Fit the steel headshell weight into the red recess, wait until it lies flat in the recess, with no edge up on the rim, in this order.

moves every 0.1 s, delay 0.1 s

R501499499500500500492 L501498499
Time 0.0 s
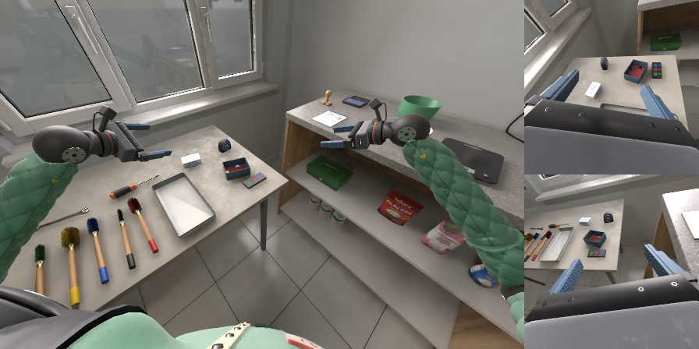C543 R555579386426542553558500581110e663621273 L412574373544542580568542440110e325621247

R497501499
R491505499498501499485
R481511500496502497500 L500499498
R472517501495503495477
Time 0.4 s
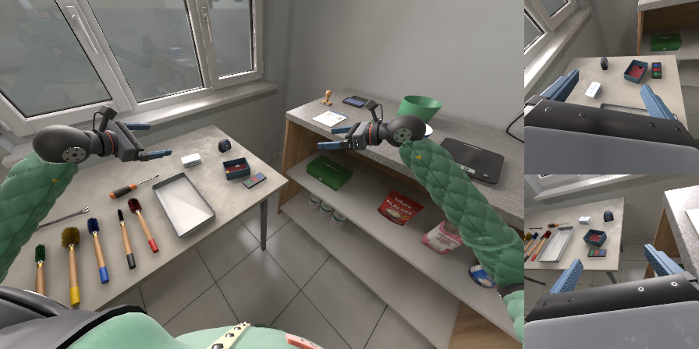C543 R551581387428545553560501580110e661621276 L412574373544542580568542440110e325621247

R464522502493504494500
R459525503491505494484
R457526504490506493500
R457526505490506492492
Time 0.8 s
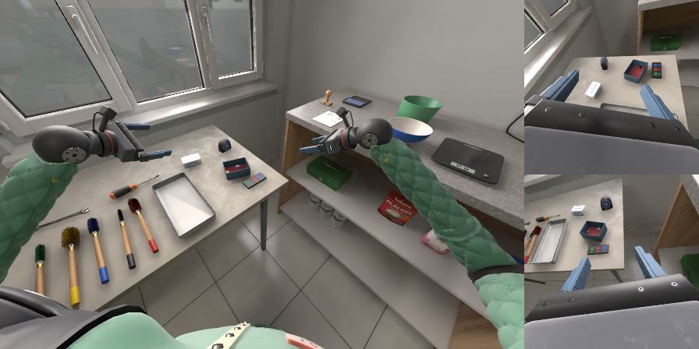C543 R534592388436558551565505576080e651624289 L412574373544542579568542440110e325621246

R457525506489506492500
R457525507489507491493
R458525508488507490500 L501498499
R460524509487507490492
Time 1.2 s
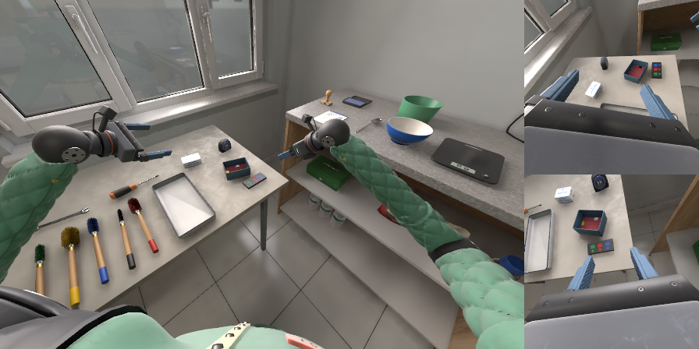C543 R515604391450573546573507568065e635625306 L413574373544542580568542440110e325621246

R461523510487507490500
R462521510487508490492
R465519511487508490500
R466518511487507490493e449493533
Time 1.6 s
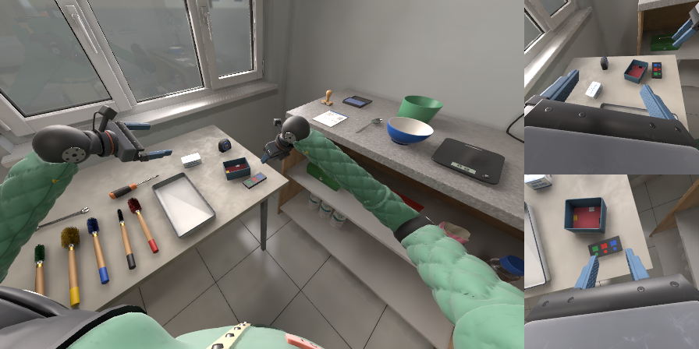C543 R499614396467588534581508557049e615623323 L413574373544542580568542440110e325621246

R467518511487507490500
R465518512487508490492e450486531
R466517512487508490500e458472533 L501498498
R467516511487507490492e465460535
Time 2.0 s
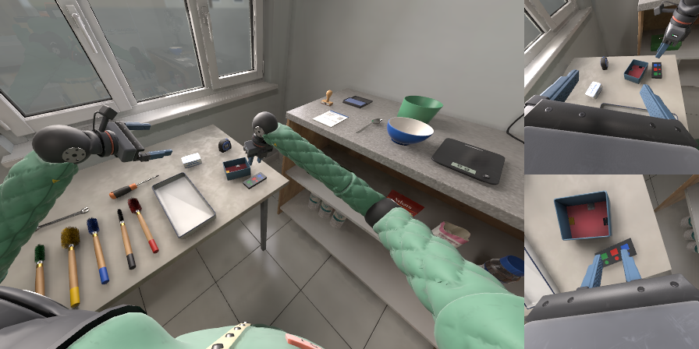C543 R484623401484597519588506547034e596616335 L413574372544542580568542440110e326621246

R471513510489506491500e468459531
R475511508490506493500e469466525
R481508506492505495500e474473518
R488505504495503496500e480482512
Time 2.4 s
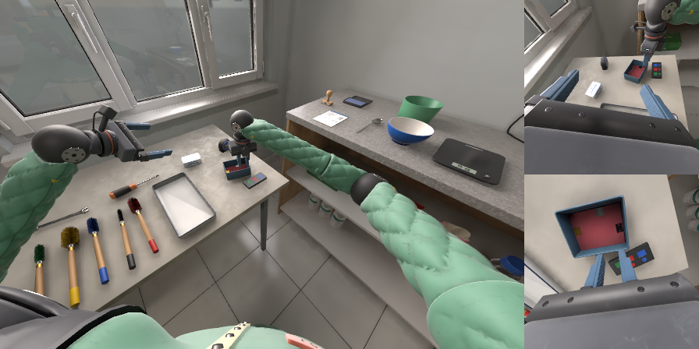C543 R473629405497600504593501538026e585601345 L413574372544542580568542440110e326621246

R493502502497502498500e486486508
R496501500e492488506
R498499500500500500500e493491505
R499499500500500500500
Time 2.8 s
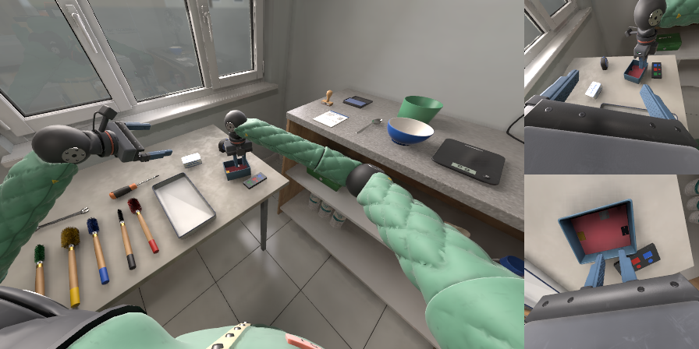C543 R471630406499600502593500537026e582596348 L413574372544542580568542440110e326621246

hold
hold
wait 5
R501497498
hold
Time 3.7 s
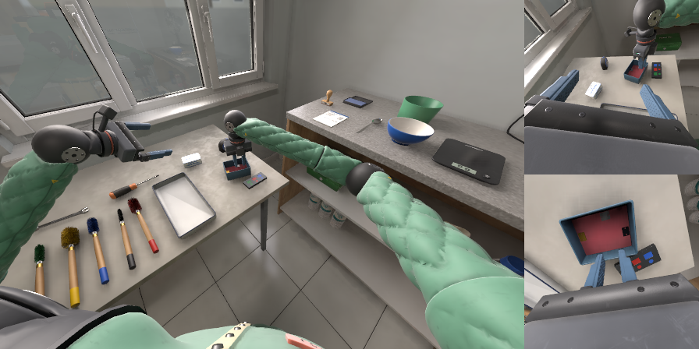C543 R470630406499600502593500537026e582596348 L413574372544542580568542440110e326621246

R501497498
hold
hold
hold
R500502503498500499500
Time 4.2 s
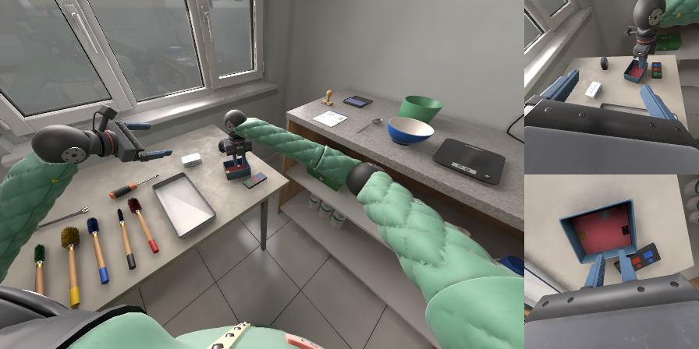C543 R471629406499600502593500537026e582596348 L413574372544542579568542440110e326621246

R498507508495500498500
R495512514492500497500e476485509
R494516518490500496500e469478512
R494515519490500496500e464485509
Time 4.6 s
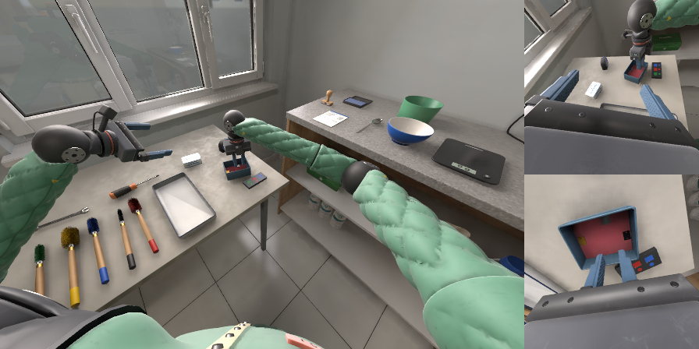C543 R469634410503600493593500537026e574590351 L413574372544542579568542440110e326621246

R495514515491500497500
R497511510494500498500
R499509506497499499500
R500507502
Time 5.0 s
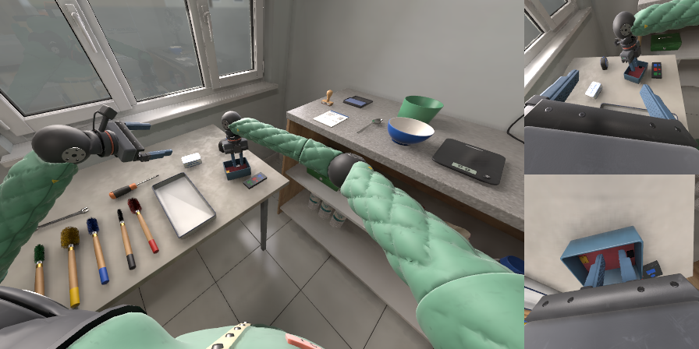C543 R467640416507598481593500537026e565589352 L414574372544542579568542440110e326621246

R500505500500500500500
R500503500 L501498499
hold
R501499499
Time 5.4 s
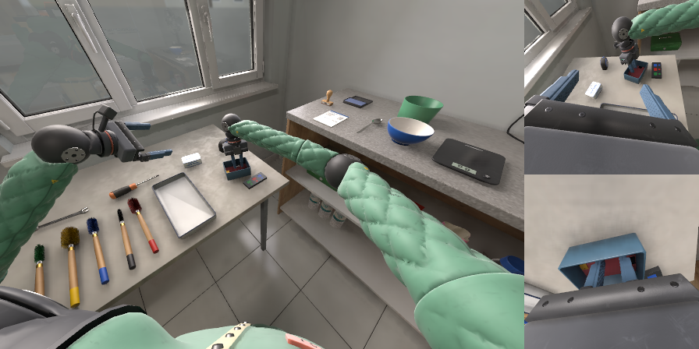C543 R466643417507598480593500537026e564590352 L414574372544542580568542440110e326621246

hold
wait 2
R500499499
R500500500500500500489
hold
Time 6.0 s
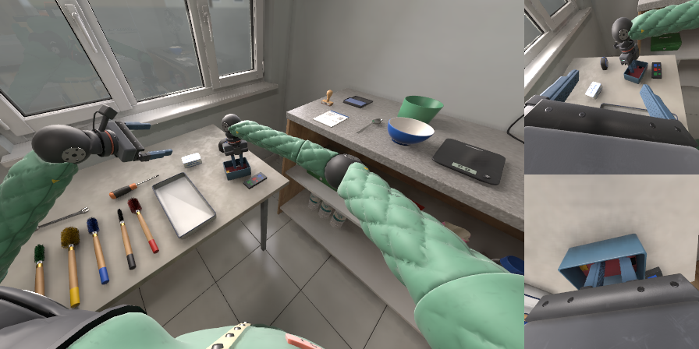C543 R466643417507598480593500537026e564590351 L414574372544542579568542440110e326621246

hold
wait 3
R501498499500500500495
hold
hold
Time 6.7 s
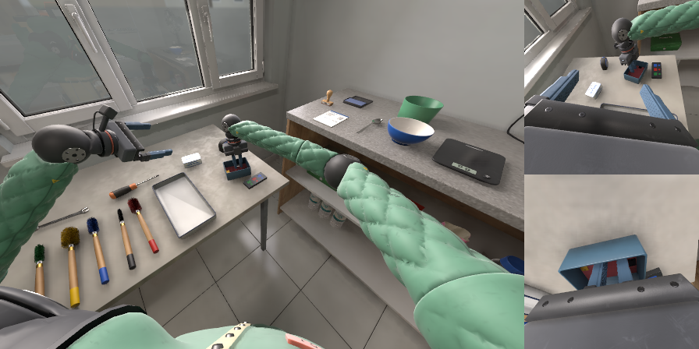C543 R467643417508598480593500537017e564590352 L414574372544542580568542440110e326621246

R503492496501499500500
R506485492501498500500
R511476488500497500500e513483504
R516471482499495500500e522468507
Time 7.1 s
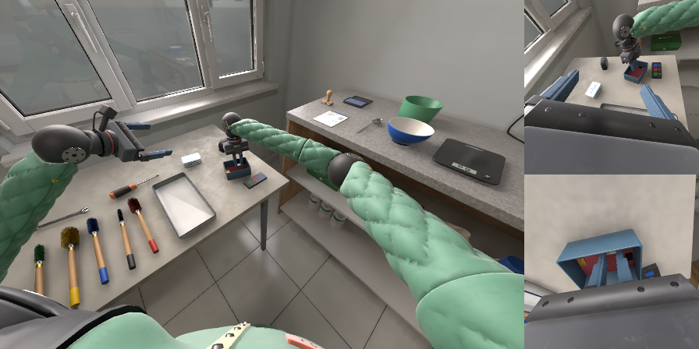C543 R469638414508598481592500540017e568587352 L414574372544542579568542440110e326621246

R525474475500491500500e534467505
R532484468499488500500e540479499
R535495466499487500500e540481497
R533504468499487500500e535488495
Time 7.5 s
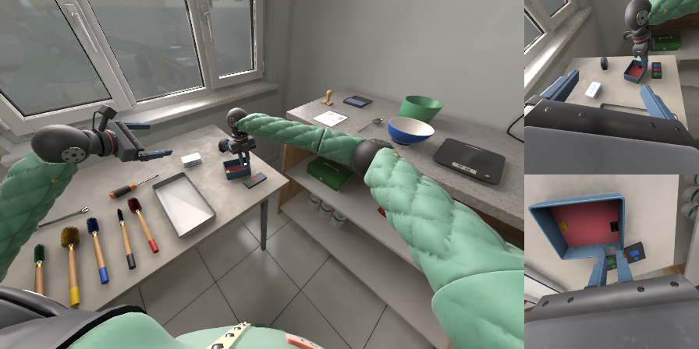C543 R481631403511598483584500554017e587575353 L413573372544542580568542440110e326621246

R526514475499489500500e525499494
R518521482499491500500e514510494 L500499499
R510519490499494500500
R505514494500496500500
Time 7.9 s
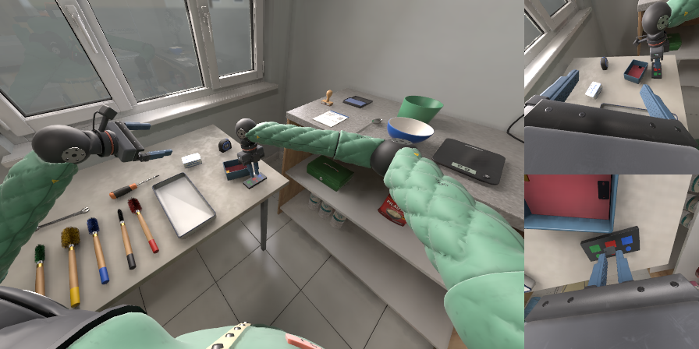C543 R489640395514598484576500565017e596576350 L413574372544542579568542440110e326621246

R503508497
R502504498
hold
R501500498
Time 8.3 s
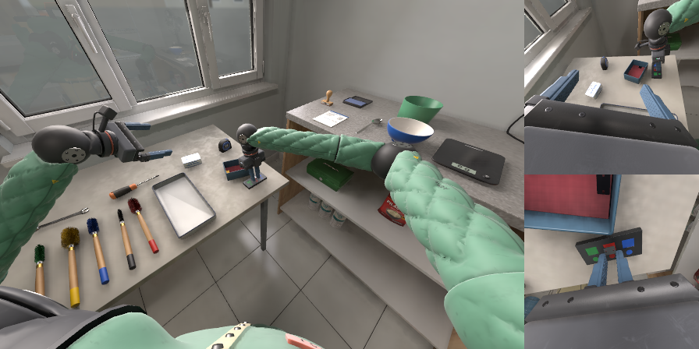C543 R490642395514598484575500566017e596578350 L413574372544542579568542440110e326621246

hold
R501499499
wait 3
R501500500
hold
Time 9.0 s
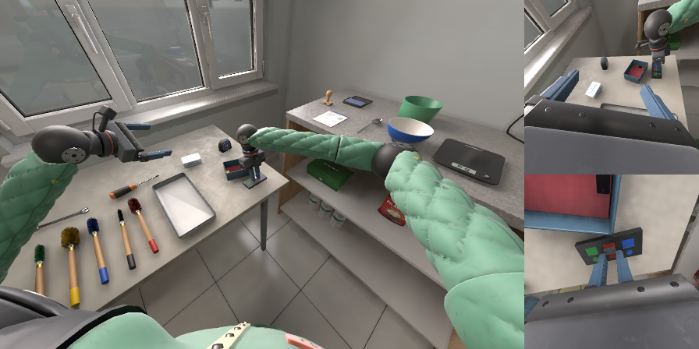C543 R490642395514598484575500566017e596578350 L413574372544542580568542440110e326621246

R500501499
R500501499
hold
R501500499
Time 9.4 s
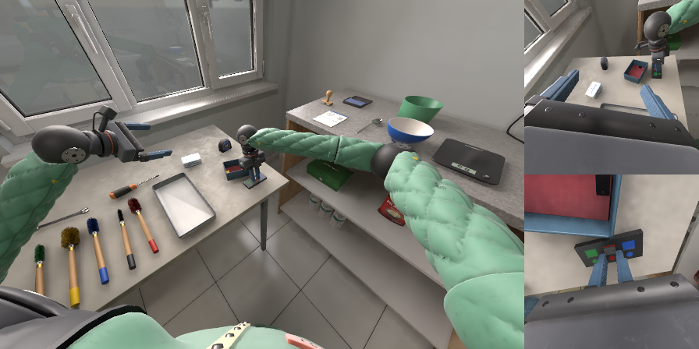C543 R490643395514598484575500566017e596578350 L413574372544542579568542440110e326621246

hold
hold
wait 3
R500498499500500500510
R500498499500500500505
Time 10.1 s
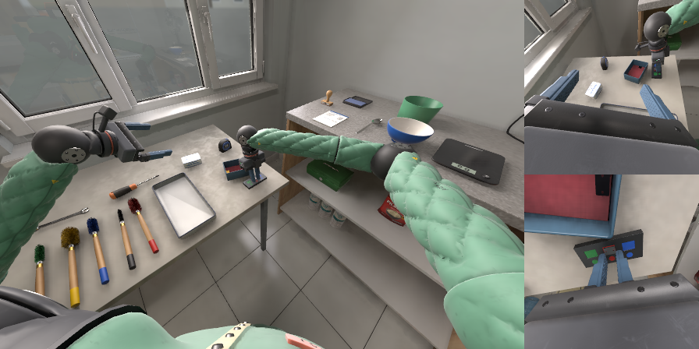C543 R490643395514598484575500566023e596578350 L413574372544542579568542440110e326621246

hold
hold
R501499499
hold
